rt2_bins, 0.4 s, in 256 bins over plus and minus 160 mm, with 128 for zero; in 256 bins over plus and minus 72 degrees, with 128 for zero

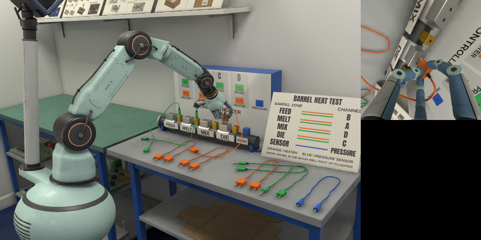R 660 -126 940, 56 1 -83, 83 2 56, 14, tips 0 0 143, 21 11 146, -19 10 146. Base. Camera -646 -1075 1443, 70 65 -30, 67 -74 -7

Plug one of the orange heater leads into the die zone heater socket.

0 129 128 120 128 128 128 231 128 128 128 128 128 128 128 128 128 128 128 128
